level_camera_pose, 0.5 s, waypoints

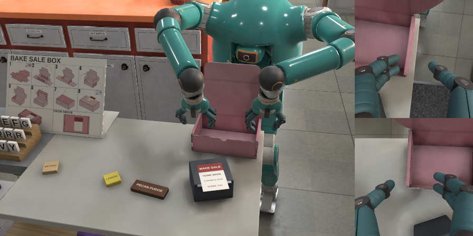R 34 717 1050, 8 90 42, 99 -1 -16, 70, tips 0 -44 146, 12 43 147, -12 44 146. L 253 721 1015, 5 94 34, 99 1 -17, 52, tips 0 35 146, 12 -33 147, -12 -34 146. Base. Camera 1600, -3 55 83, 100 5 0
R509679513508590542599499484070t500500500i500500500m500500500 L563680504505594534599501483052t500500500i500500500m500500500 B500500500

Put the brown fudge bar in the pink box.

R508679512508590542599499484071t500501500i500501500 B530427614
